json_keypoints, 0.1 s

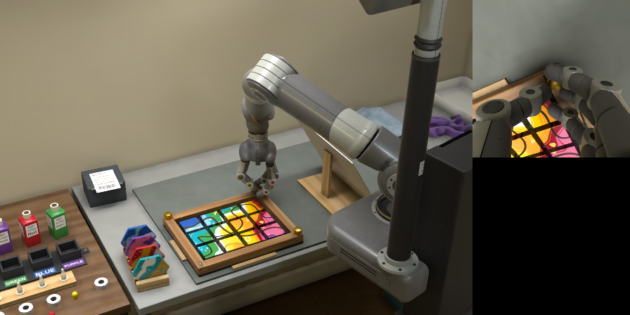R 641 -34 70, 1 -1 -100, -63 -77 0, 10, tips 0 -11 174, 30 0 175, 0 22 179, -30 6 177. Base. Camera -825 1214 1363, 67 -53 -52, -63 -78 -1
{"arm": {"points": [639.7, -33.4, 189.9, 650.0, -22.6, 69.9, 631.3, -45.6, 69.9], "thumb": [0.0, -11.2, 173.7], "index": [30.3, 0.3, 174.6], "middle": [0.0, 21.7, 179.1], "ring": [-30.3, 6.0, 176.6]}, "base": [0.0, 0.0, 0.000]}

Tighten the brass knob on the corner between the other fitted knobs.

{"arm": {"points": [638.7, -35.0, 185.8, 649.8, -22.8, 65.8, 629.1, -48.3, 65.8], "thumb": [0.0, -13.2, 172.7], "index": [30.3, 3.3, 174.6], "middle": [0.0, 24.7, 179.1], "ring": [-30.3, 9.0, 176.6]}}
